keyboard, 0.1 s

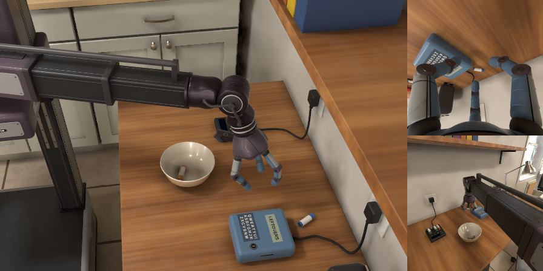R 141 870 756, 30 94 -16, 87 -20 46, 60, tips 0 -38 147, 33 19 147, -33 19 147. Camera 976, 0 69 72, 100 0 0

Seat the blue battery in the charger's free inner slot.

> d11 f2 s6 i1 e2 j1 x1
